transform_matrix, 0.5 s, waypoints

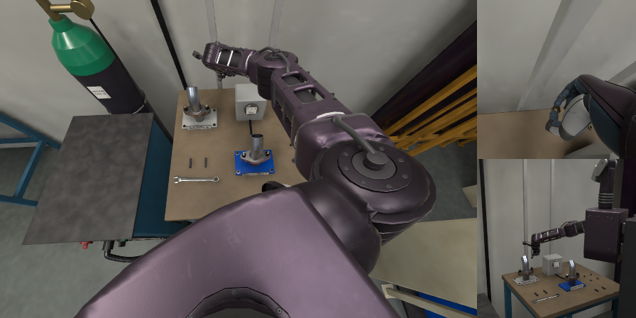R 665 -314 96, 18 8 -98, 41 -91 0, 4, tips 14 26 90, 15 48 92, 5 37 56, -8 35 50, -18 34 45. Base. Head -32 66. Camera 102 -34 642, 34 -22 -91, -53 -85 0
matrix: 0.896 0.408 0.176 0.665 0.401 -0.913 0.076 -0.314 0.192 0.003 -0.981 0.096; gripper: 0.004; thumb: 0.014 0.026 0.090; index: 0.015 0.048 0.092; middle: 0.005 0.037 0.056; ring: -0.008 0.035 0.050; little: -0.018 0.034 0.045
base: 0.000 0.000 0.000
head: -0.560 1.151

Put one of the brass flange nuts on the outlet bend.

matrix: 0.892 0.417 0.175 0.662 0.409 -0.909 0.078 -0.313 0.192 0.002 -0.981 0.183; gripper: 0.000; thumb: 0.015 0.028 0.089; index: 0.015 0.045 0.090
head: -0.558 1.150
